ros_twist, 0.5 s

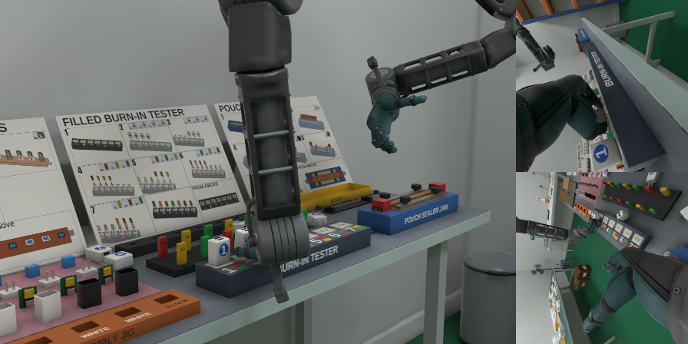R -12 -19 256, -84 54 2, 38 62 -68, 96, tips 15 -12 123, 21 106 124, 4 106 125, -13 107 122. L 124 366 50, 90 -19 -38, 20 98 -2, 13, tips 8 -30 122, 14 -71 125, 6 -45 63, -11 -43 56. Base. Camera -471 1259 391, 53 -83 -18, -84 -54 0

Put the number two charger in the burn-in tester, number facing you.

right_twist: {linear: {x: 0.000, y: 0.000, z: 0.000}, angular: {x: 0.00, y: 0.00, z: 0.00}}
right_gripper: {position: 0.096}
right_thumb: {thumb_x: 0.000, thumb_y: 0.000, thumb_z: 0.000}
right_index: {index_x: 0.000, index_y: 0.000, index_z: 0.000}
right_middle: {middle_x: 0.000, middle_y: 0.000, middle_z: 0.000}
right_ring: {ring_x: 0.000, ring_y: 0.000, ring_z: 0.000}
left_twist: {linear: {x: 0.010, y: 0.000, z: 0.020}, angular: {x: 0.00, y: 0.00, z: 0.00}}
left_gripper: {position: 0.000}
left_thumb: {thumb_x: 0.000, thumb_y: 0.000, thumb_z: 0.000}
left_index: {index_x: 0.000, index_y: 0.000, index_z: 0.000}
left_middle: {middle_x: 0.000, middle_y: 0.000, middle_z: 0.000}
left_ring: {ring_x: 0.000, ring_y: 0.000, ring_z: 0.000}
cmd_vel: {linear: {x: 0.000, y: 0.000}, angular: {z: 0.000}}
